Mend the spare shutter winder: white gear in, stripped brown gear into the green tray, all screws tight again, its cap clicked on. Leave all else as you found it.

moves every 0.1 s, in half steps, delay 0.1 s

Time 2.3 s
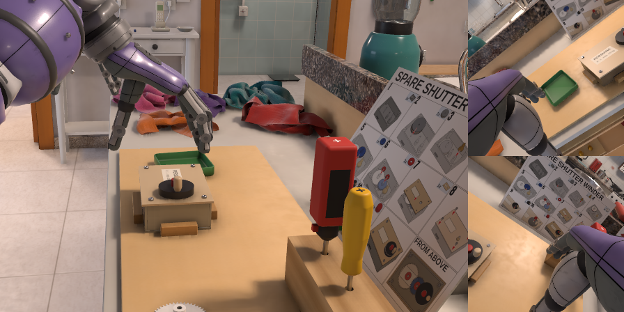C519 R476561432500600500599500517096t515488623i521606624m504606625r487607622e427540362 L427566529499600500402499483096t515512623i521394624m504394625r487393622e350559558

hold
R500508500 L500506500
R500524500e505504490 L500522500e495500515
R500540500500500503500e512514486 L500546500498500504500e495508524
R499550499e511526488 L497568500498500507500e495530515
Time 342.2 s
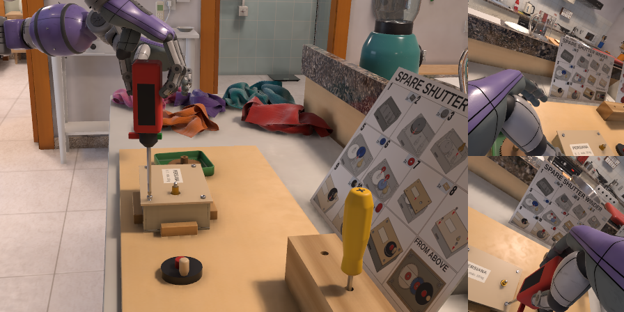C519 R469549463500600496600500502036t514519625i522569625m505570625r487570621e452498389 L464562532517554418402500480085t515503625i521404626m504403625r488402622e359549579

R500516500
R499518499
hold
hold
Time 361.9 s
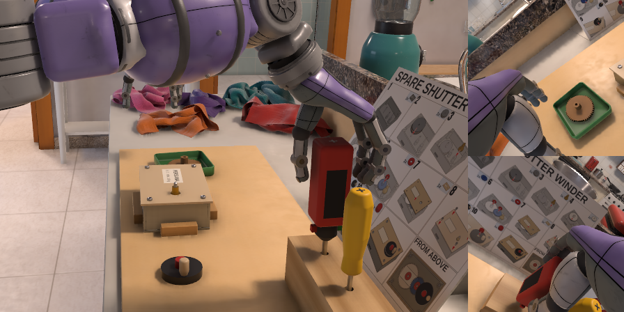C519 R533563416501600499599500517061t515509624i521584626m504584626r488585622e449521367 L458575541500600500402500481085t515503624i521404626m504403625r488402622e374545579

R500420503
R493414504
R467436517e490466498
R436464531501498501500e480472481
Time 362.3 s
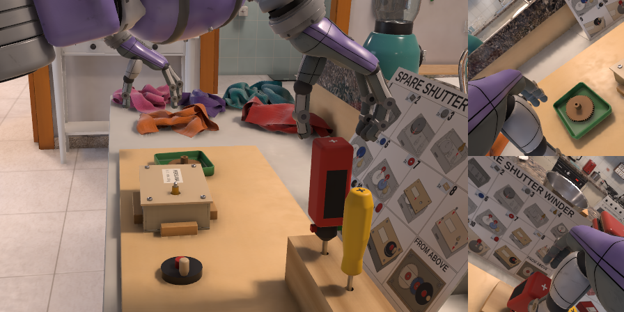C519 R532547417501600499599499517061t515509624i521584626m504584626r488585622e449515369 L458575541500600500402500481085t515503624i521404626m504403625r488402622e374545579

R417488540501496501500e476486470
R413502541
R413522538
R419542530500498503500
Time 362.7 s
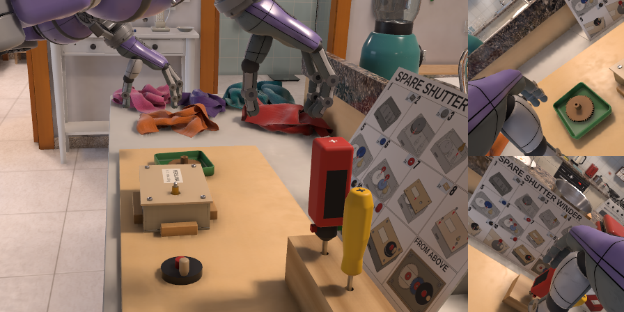C519 R512546426501600500598499519061t515509624i521584626m504584626r488585622e443512362 L458575541500600500402500481085t515503624i521404626m504403625r488402622e374545579

R431564516
R443580506
R449588500
R449590500
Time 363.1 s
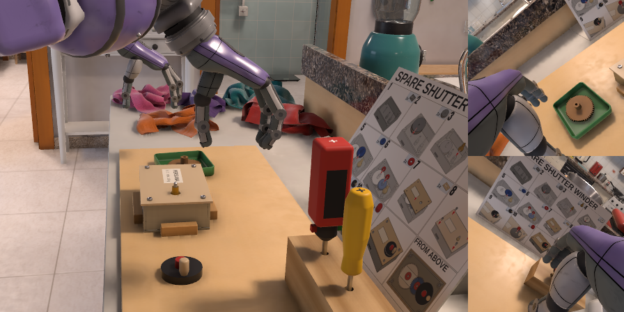C519 R501559428500600499598500520061t515509624i521584626m504584626r488585622e441516357 L458575541500600500402500481085t515503624i521404626m504403625r488402622e374545579

R449590500e487530480
R449590500e487528480
R450590499e491532484
R453584499e491534487
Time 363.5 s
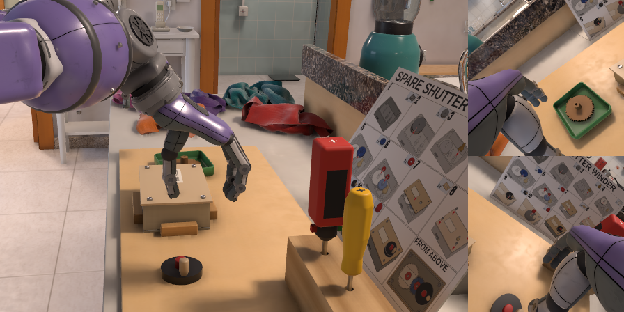C519 R490578428500600500598500520061t515509624i521584626m504584626r488585622e438523353 L458575541500600500402500481085t515503624i521404626m504403625r488402622e374545579

R470552500e496518493
R490518501e500504500
Re501500501
hold
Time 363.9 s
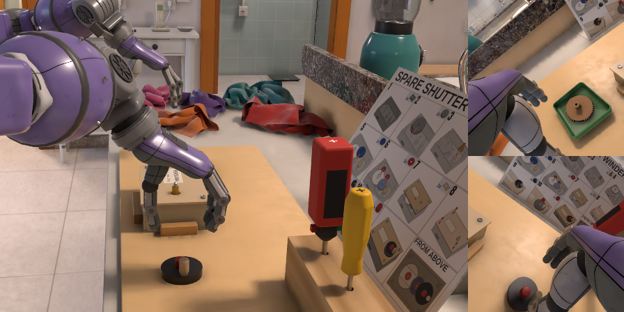C519 R485587428500600500598500520061t515509624i521584626m504584626r488585622e437527351 L458575541500600500402500481085t515503624i521404626m504403625r488402622e375546579

hold
Rt500498501i501503501m500502500r500499500
Rt500492501i501510501m501507500r500484495
Rt500484500i502514500m502515500r501462477
Rt500482498i502517498m502518500r502459458
Rt500487498i502512498m502515500r502473454
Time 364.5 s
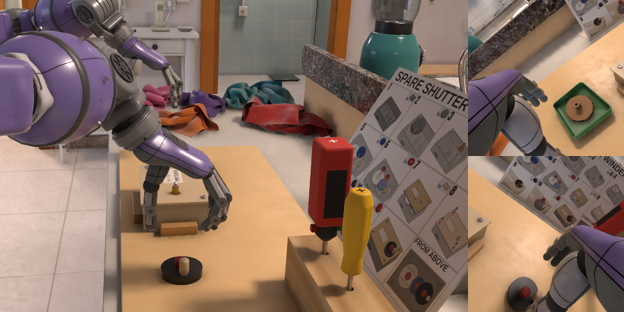C519 R485587428500600500598500520077t515501625i522593627m505591626r488567615e438527351 L458575541500600500402500481085t515503624i521404626m504403625r488402622e375546579

hold
hold
Rr500500494
R500506500t500502501i500498501m500498500
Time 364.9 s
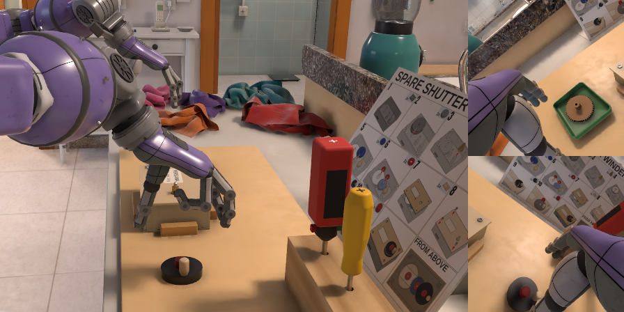C519 R485587428500600500598500520096t515488623i524606624m506606626r490540570e438527351 L458575541500600500402500481085t515503624i521404626m504403625r488402622e375546579

R500532500t500508501i500492501m500492499
R500562500t500512501i500489501m500489499
R500572500t500506501i500495500m500490500
R500566500i500496499
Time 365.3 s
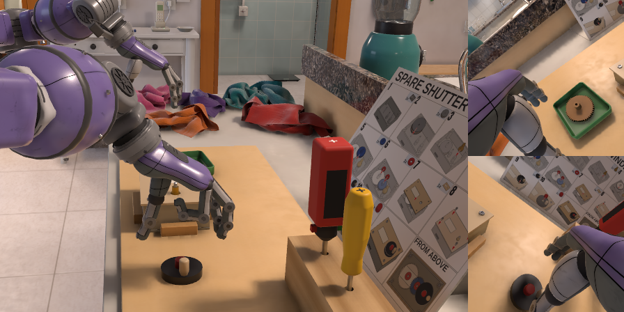C519 R485596428500600499598501520086t515496624i524596626m506597625r490540567e439532352 L458575541500600500402500481085t515503624i521404626m504403625r488402622e375546579

R500548500t500499500i500498500
R499532501
R499518501t500500499
Rt500503500
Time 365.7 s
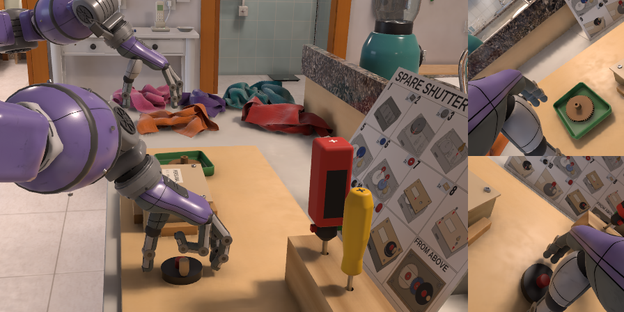C519 R485605428500600499598501520082t515497625i524594625m506593626r490540567e440535353 L458575541500600500402500481085t515503624i521404626m504403625r488402622e375546579

Rt500506501i500496500m500497500r500500499
Rt500502500i500499500m500500499
Rt500503500i500499500m500498500
Rt500499499i500499500m500498500
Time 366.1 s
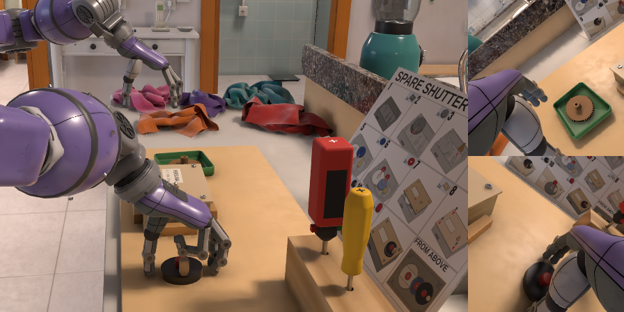C519 R485606428500600500598500520077t515501625i524592626m506592625r490540566e440536353 L458575541500600500402500481085t515503624i521404626m504403625r488402622e375546579

Rt500503500i500496500m500495501
Rt500504500i500496500m500495500
Rt500505500i500496500m500495500
Rt500504500i500496500m500495500
Rt500504500i500496500m500495500
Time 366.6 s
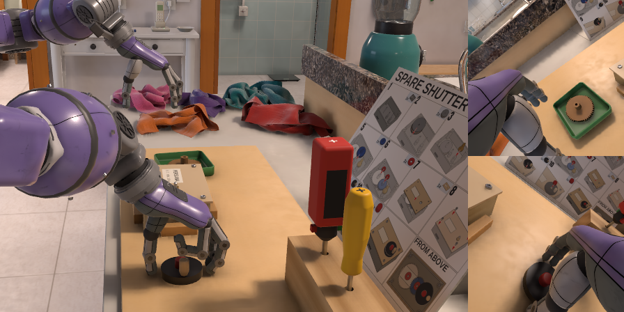C519 R485605428500600500598500520068t515504625i523588626m506587625r490540566e440536353 L458575541500600500402500481085t515503624i521404626m504403625r488402622e375546579

Rt500504500i500496500m500495500
Rt500504500i500495500m500495500
Rt500504500m500495500
Rt500504500i500495500m500495500
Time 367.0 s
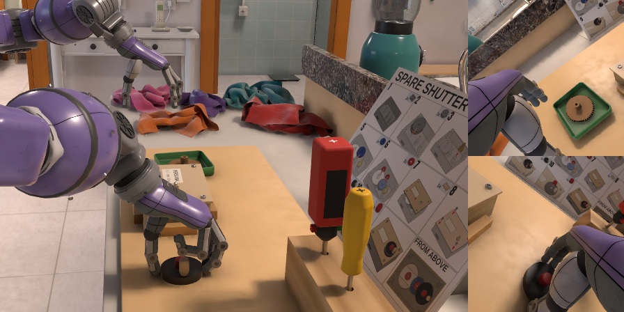C519 R485605428500600500598500520058t515509625i523583626m506581626r490540566e440536353 L458575541500600500402500481085t515503624i521404626m504403625r488402622e375546579

Rt500499500i500495500m500499500
Ri500495500
Ri500498500
Rt500507500m500496499
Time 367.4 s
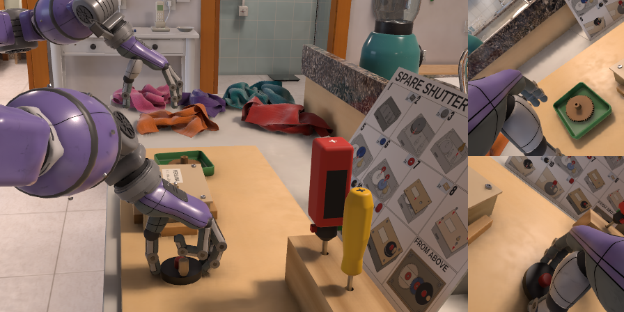C519 R485605428500600500598500520055t515508625i524577626m506579626r490540566e440536353 L458575541500600500402500481085t515503624i521404626m504403625r488402622e375546579

Rt501514499i500497499m500494498r500501498
Rt501518498i500495499m500492498r500500497
Rt501516498i499494499r500500497
Ri499492499m500491498r500500497
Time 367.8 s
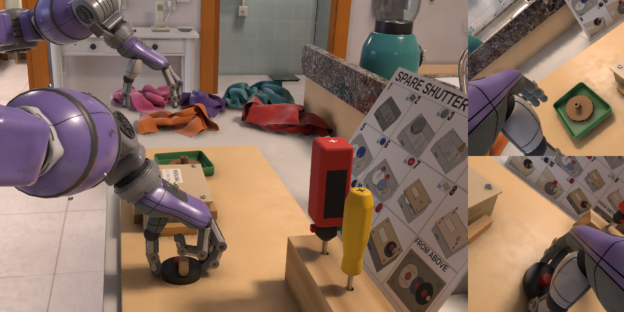C519 R485605428500600500598500520052t515511624i524577625m506578625r490540564e440536353 L458575541500600500402500481085t515503624i521404626m504403625r488402622e375546579

Rr500500497
hold
Rr500501497
hold
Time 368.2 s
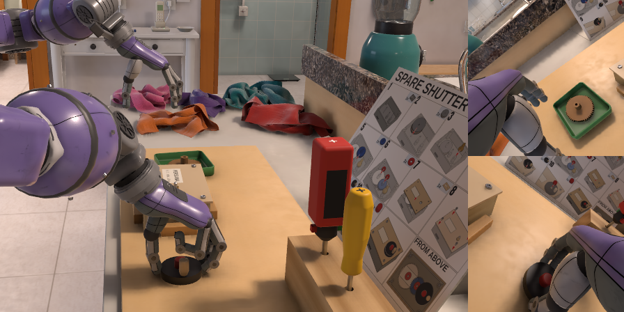C519 R485606428500600500598500520051t516511624i524577625m506577625r490540560e440536353 L458575541500600500402500481085t515503624i521404626m504403625r488402622e375546579

R500496500
R500480500t500516498r500501498
R501460499
R501440499
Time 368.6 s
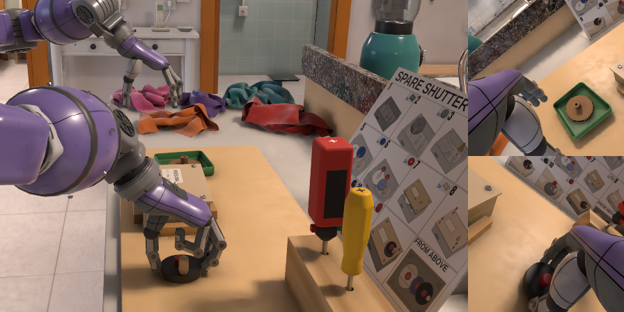C519 R485604428500600500598500520051t515511624i524577625m506577625r490541558e439535353 L458575541500600500402500481085t515503624i521404626m504403625r488402622e375546579

R499430501r500501499e493464493
R500424508
R498430521
R495450542
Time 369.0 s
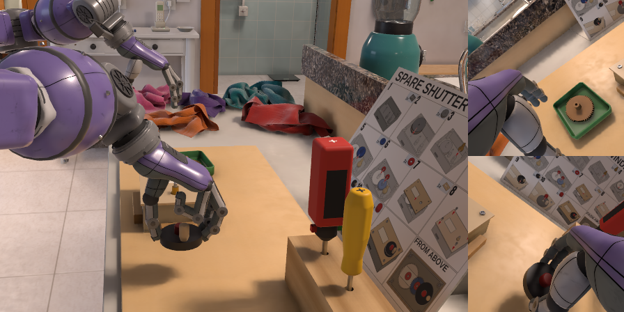C519 R485590429500600500598500520051t515511624i524577625m506578625r490543556e438529352 L458575541500600500402500481085t515503624i521404626m504403625r488402622e375546579

R491472562
R489490572
R489496577
R489498577e546488569
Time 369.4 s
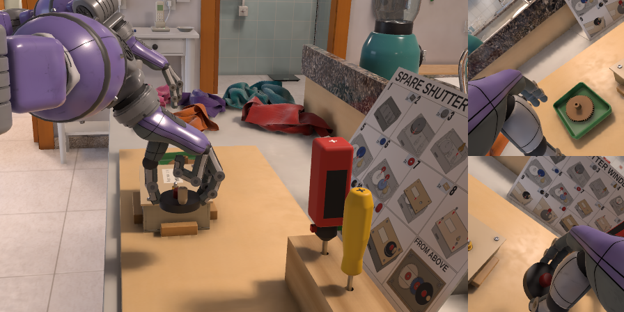C519 R483583440500600500598500520051t515511624i524577625m506578625r490543556e446525361 L458575541500600500402500481085t515503624i521404626m504403625r488402622e375546579

R489498575e540486571
R491498576
R489498577
R489500575
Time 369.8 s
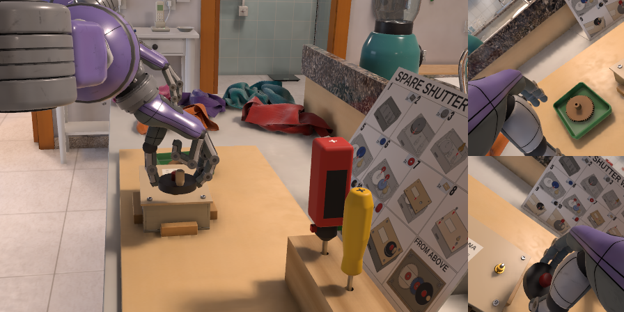C519 R481582458500600499598500520051t515511624i524577625m506578625r490543556e456523380 L458575541500600500402500481085t515503624i521404626m504403625r488402622e375545579

R491504565503500500500
R494516541
R496524517t502515499
R500518503
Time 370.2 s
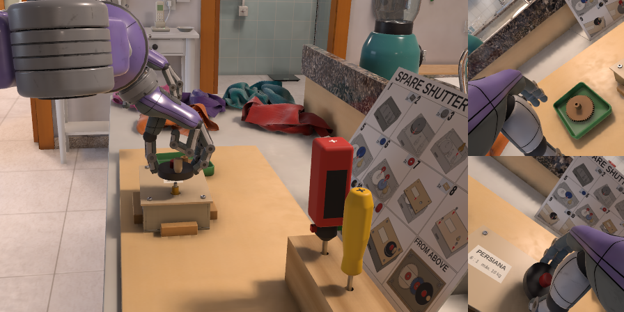C519 R479584469500600500598500520051t515511624i524577625m506578625r490543556e459524389 L458575541500600500402500481085t515503624i521404626m504403625r488402622e375545579

R500506500
hold
hold
R501506499
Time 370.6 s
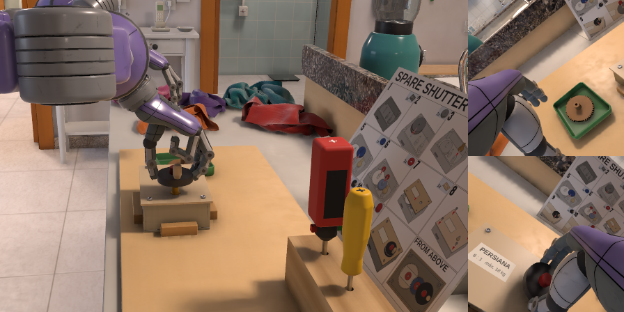C519 R479586470500600501598500520051t516511624i524576625m506577625r490543556e459525389 L458575541500600500402500481085t515503624i521404626m504403625r488402622e375545579

R501514499
R500518500
R500516500
R500510500
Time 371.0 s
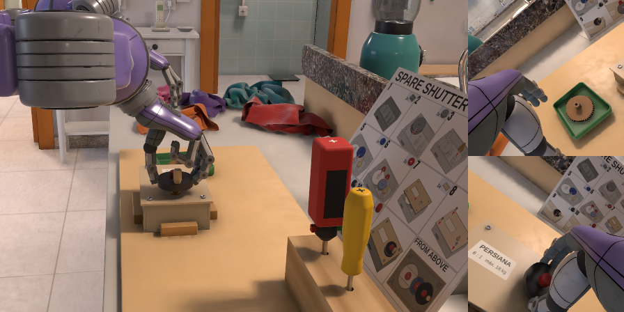C519 R479588470499600501598500520051t516511624i524576625m506577625r490543556e459527389 L458575541500600500402500481085t515503624i521404626m504403625r488402622e375545579

Rt500516498
hold
hold
R501500499
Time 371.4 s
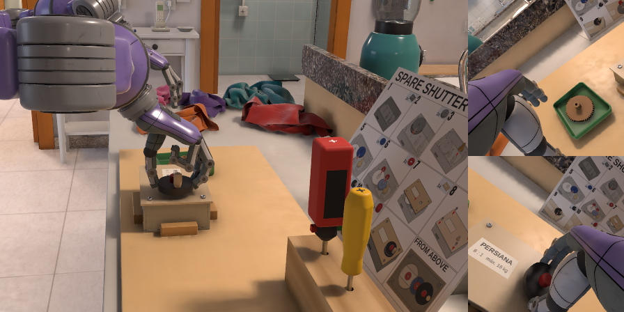C519 R479590470500600501598500520051t516511624i524577625m506577625r490543556e460527390 L458575541500600500402500481085t515503624i521404626m504403625r488402622e375545579

hold
hold
R500502500
R500504500
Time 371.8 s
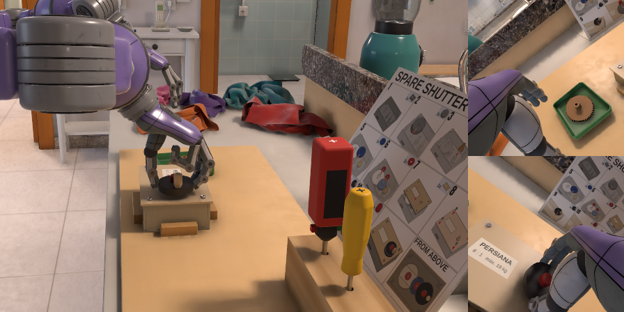C519 R479590469500600501598500520051t516511624i524577625m506577625r490543556e459527389 L458575541500600500402500481085t515503624i521404626m504403625r488402622e375545579

R500506500
R500508500
R501508499
R501506499
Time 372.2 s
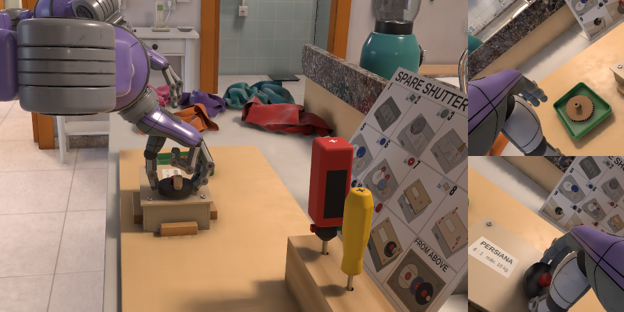C519 R479591470500600501598500520051t516511624i524577625m506577625r490543556e460528390 L458575541500600500402500481085t515503624i521404626m504403625r488402622e375545579

hold
hold
hold
Rt500508500i499497500m500496500
Rt499500500i500499500m500499500
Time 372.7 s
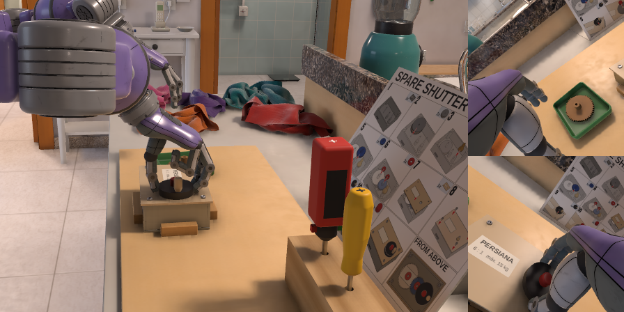C519 R479592469500600501598500520051t516511624i524577625m506577625r490543556e460529390 L458575541500600500402500481085t515503624i521404626m504403625r488402622e375545579

Rt500499500i500501500m500501500
Rt500499500i500502500m500502500
Rt500499500i500503500m500503500
Rt500498500i500503500m500503500
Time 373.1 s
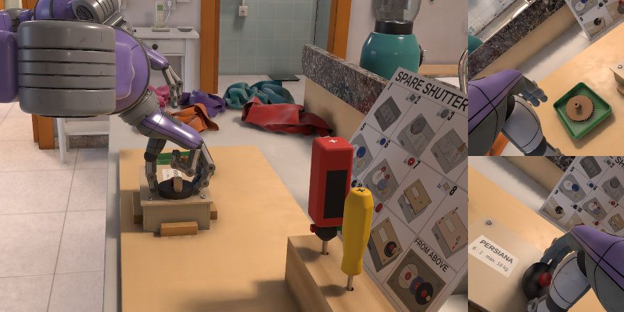C519 R479592469500600501598500520055t516509624i524578625m506579626r490543556e460529389 L458575541500600500402500481085t515503624i521404626m504403625r488402622e375545579

Rt499492500i500510500m500510500r500499504
Rt499492500i500511500m500511500r500498506
Rt499495500i500509500r500497507
Rt500499500r500499505
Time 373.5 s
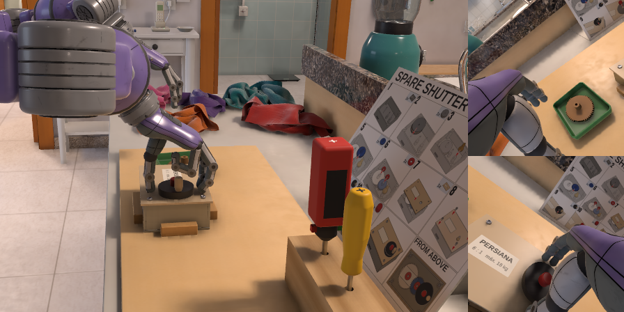C519 R479592469500600501598500520073t515502625i524589626m506589626r490541561e460529389 L458575541500600500402500481085t515503624i521404626m504403625r488402622e375545579

Rt500501500r500500504
hold
hold
R499486501
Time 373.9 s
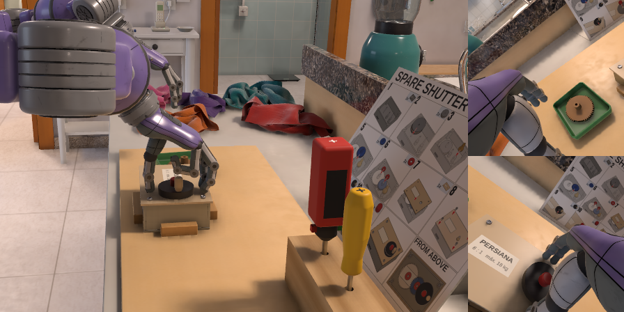C519 R479592469500600501598500520074t515502625i524591626m506591626r490541565e460529389 L458575541500600500402500481085t515503624i521404626m504403625r488402622e375545579

R499470501
R499458499499500499500
R497454497
R497468497
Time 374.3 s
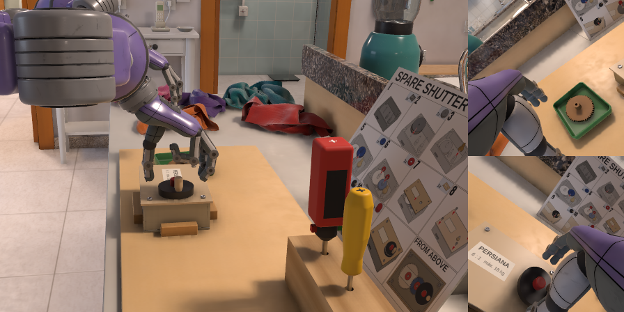C519 R479585469500600500598500520074t515502625i524591626m506591626r490541566e459526389 L458575541500600500402500481085t515503624i521404626m504403625r488402622e375545579

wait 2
R501500501
hold
Rt500499500i499503500m499495499
Rt500494500i496508500m498477491
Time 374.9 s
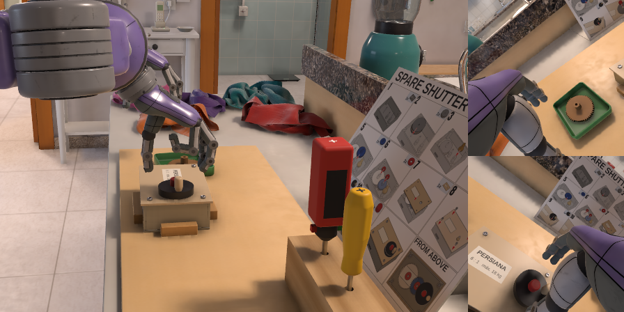C519 R479582469500600500598500520074t515502625i524591626m506591626r490541566e459524389 L458575541500600500402500481085t515503624i521404626m504403625r488402622e375545579

Rt500489499i493512499m499457470
Rt500488498i493511498m501460455
Ri495507498
Rt500495499
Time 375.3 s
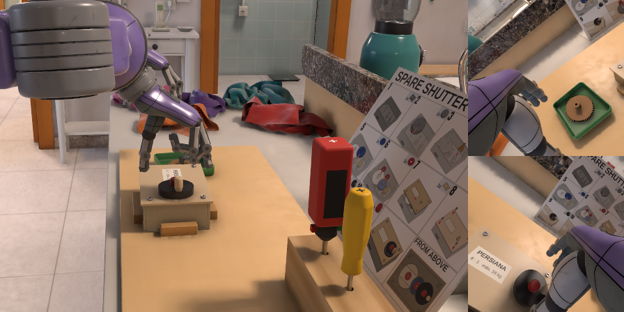C519 R479582469500600500598500520069t515493624i518603625m505550598r490541566e459524389 L458575541500600500402500481085t515503624i521404626m504403625r488402622e375545579

Rm500498493
Rm500500495
Rm500500496
hold
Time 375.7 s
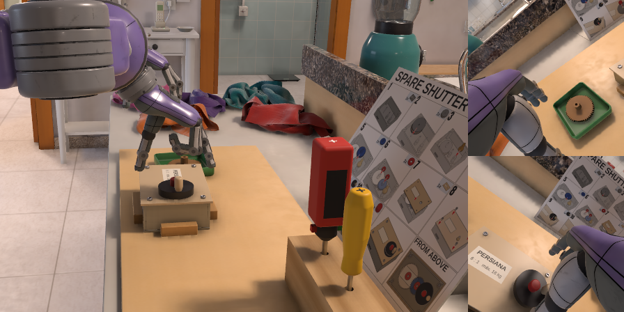C519 R479582469500600500598500520072t515487623i515606624m506543577r490541566e459524389 L458575541500600500402500481085t515503624i521404626m504403625r488402622e375545579

hold
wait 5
R486500496t500505501i500496501e499490499
R475502493t500512502i500487502
R469502493t500517502i500482502
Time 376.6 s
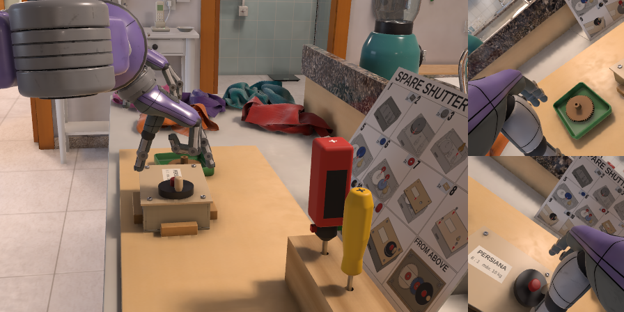C519 R478582469500600500598500520071t515488623i515605624m506544575r490541566e459523389 L458575541500600500402500481085t515503624i521404626m504403625r488402622e375545579

R472502493t500514501i500485501
R483500496t500511500i500488500
R493500498t500510500i500489500
R500500500499500501500t500511500i500489500
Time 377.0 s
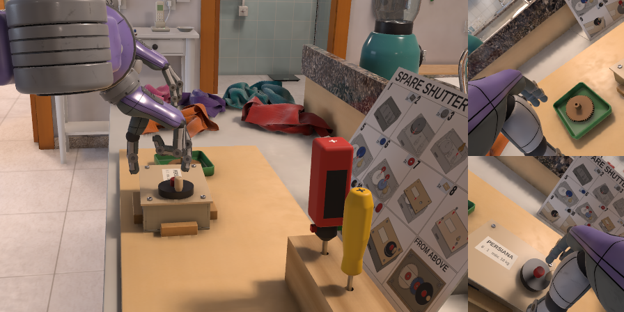C519 R472583467500600500598500520044t515506625i516586626m506544574r490541566e459522388 L458575541500600500402500481085t515503624i521404626m504403625r488402622e375545579

Rt500510500i500488500
R500500500t500509500i500495500
Rt500508500i500495500
Rt500502499i500495499m500500499
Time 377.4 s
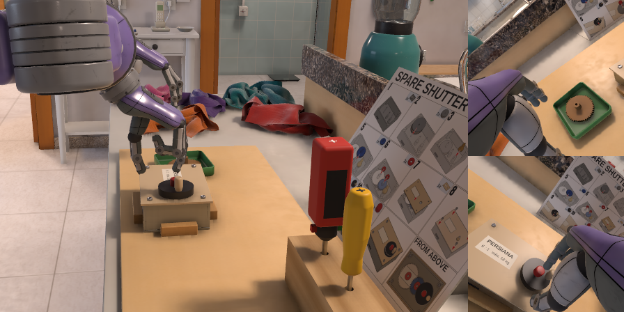C519 R472583467500600500598500520026t515518625i516573626m506544574r490541566e459522388 L458575541500600500402500481085t515503624i521404626m504403625r488402622e375545579

Rt500501500i499498500m499500500
Rt500502499i500498499m499500500
Rt500508499i500494499m500500499r500500499
Rt500501500i500499500m501500500r500499500
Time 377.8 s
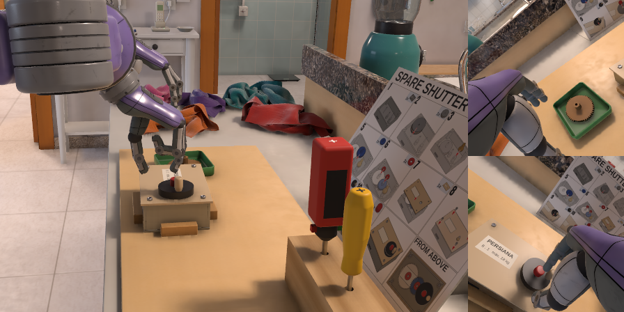C519 R472583467500600500598500520021t515521624i515570625m506544574r490541566e459522388 L458575541500600500402500481085t515503624i521404626m504403625r488402622e375545579

Rt500504499i500495499m501500499
Rt500498501i499504501m500500501r500500501
hold
hold
